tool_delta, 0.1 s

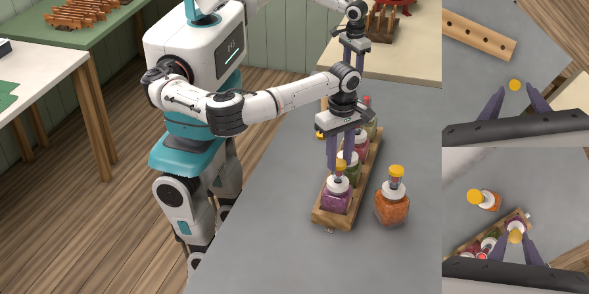R 242 909 1095, 1 100 0, -91 1 -41, 37. L 415 1043 1764, 0 100 0, -42 0 91, 60. Base. Camera 1096, -5 61 79, 100 8 0

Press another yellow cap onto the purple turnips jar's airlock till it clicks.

R500500512499499500463 L499499504500500500500 B500500500
